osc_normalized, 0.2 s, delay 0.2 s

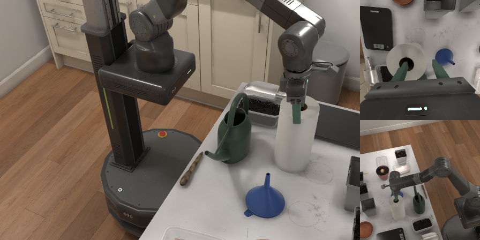R 651 -201 242, 13 2 -99, 17 -99 0, 65. Camera 816 -1137 1040, -38 64 -67, 89 46 -6

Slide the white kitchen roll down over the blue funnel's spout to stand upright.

[0.000, -0.001, -0.064, -0.008, 0.025, -0.002, 0.44]
